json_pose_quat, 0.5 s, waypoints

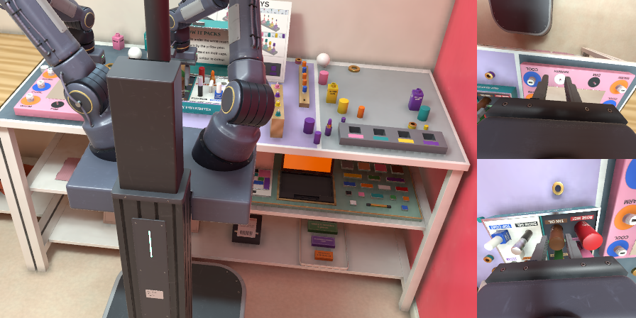R 476 52 879, 0 0 -100, 1 100 0, 35. L 311 309 927, 0 0 -100, -1 100 0, 32. Base. Camera -1074 -245 1749, 79 4 -61, 9 -100 5
{"right": {"position": [0.476, 0.052, 0.879], "rotation": [0.001, 0.007, 1.000, 0.000], "gripper": 0.035}, "left": {"position": [0.311, 0.309, 0.927], "rotation": [0.000, -0.003, 1.000, -0.002], "gripper": 0.032}, "base": [0.000, 0.000, 0.000]}

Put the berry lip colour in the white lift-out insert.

{"right": {"position": [0.466, 0.003, 0.930], "rotation": [0.001, -0.040, 0.999, 0.000]}, "left": {"rotation": [0.000, -0.003, 1.000, -0.001]}}
